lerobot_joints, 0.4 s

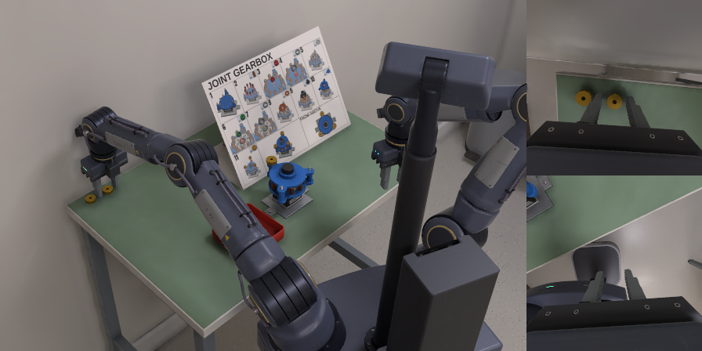R joints -22 -3 -5 125 -21 65 25, 298 -193 132, 0 0 -100, 3 -100 0, 35. L joints 6 66 -45 32 23 73 -5, 672 429 20, 13 5 -99, 37 -93 0, 42. Torso joints 459. Base. Camera -775 595 1282, 69 -29 -66, -39 -92 0
{"right_j1.pos": -21.9, "right_j2.pos": -3.1, "right_j3.pos": -5.1, "right_j4.pos": 125.2, "right_j5.pos": -21.2, "right_j6.pos": 65.4, "right_j7.pos": 25.4, "right_grip.pos": 32, "left_j1.pos": 6.1, "left_j2.pos": 65.7, "left_j3.pos": -44.8, "left_j4.pos": 31.8, "left_j5.pos": 22.9, "left_j6.pos": 73.4, "left_j7.pos": -4.8, "left_grip.pos": 38, "t1.pos": 459.3, "forward.pos": 0.0, "left.pos": 0.0, "turn_left.pos": 0.0}

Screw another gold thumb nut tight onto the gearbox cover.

{"right_j1.pos": -21.9, "right_j2.pos": -3.1, "right_j3.pos": -5.1, "right_j4.pos": 125.2, "right_j5.pos": -21.2, "right_j6.pos": 65.4, "right_j7.pos": 25.3, "right_grip.pos": 32, "left_j1.pos": 6.1, "left_j2.pos": 66.0, "left_j3.pos": -44.7, "left_j4.pos": 32.0, "left_j5.pos": 22.9, "left_j6.pos": 72.8, "left_j7.pos": -5.2, "left_grip.pos": 1, "t1.pos": 459.3, "forward.pos": 0.0, "left.pos": 0.0, "turn_left.pos": 0.0}
